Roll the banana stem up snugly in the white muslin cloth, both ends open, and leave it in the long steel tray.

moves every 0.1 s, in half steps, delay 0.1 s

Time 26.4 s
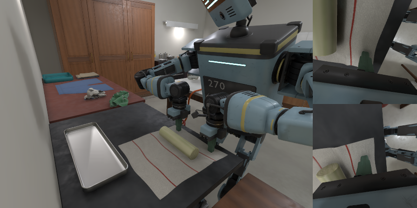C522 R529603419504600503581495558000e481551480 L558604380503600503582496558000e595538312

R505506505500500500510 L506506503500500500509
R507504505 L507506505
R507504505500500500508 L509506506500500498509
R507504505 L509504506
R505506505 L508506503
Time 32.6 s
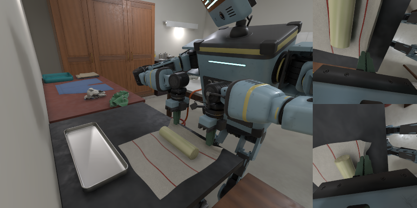C522 R524590416500600499581500558002e480546478 L553591376500600500582500558001e594532311

R437472458 L443470459
R435492455 L439488458
R441508459 L442504461e491494502
R449516466 L451514467500500502500e493498503
R460518472500500500500 L460516472
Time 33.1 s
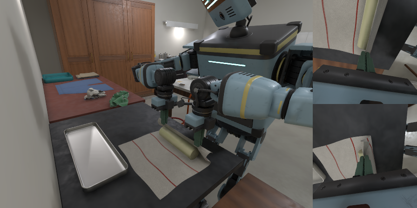C522 R508586405500600500581500558002e478540476 L538587365501600500582499558001e593526311

R468514478 L469512478
R475510483 L479508484
R484506489 L486504489
R491502494 L493502495
hold
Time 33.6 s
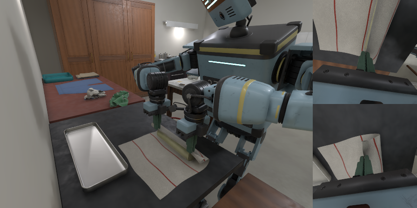C522 R501588400501600500581500558002e479541473 L531589361500600500582500558001e591527312

hold
L500500500
hold
hold
hold
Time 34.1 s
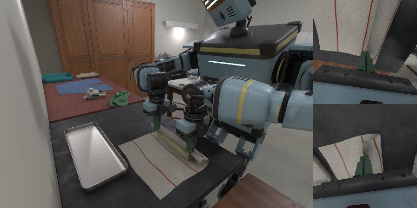C522 R501588400500600500581500558002e479541473 L531589361500600500582500558001e591527312

R500502500500500500540 L500500500500500500540
R500502500500500500540 L500500500500500500540
R500500500500500500540 L500500500500500500540
R500500500500500500538 L500502500500500500540
L500502500500500500528
hold
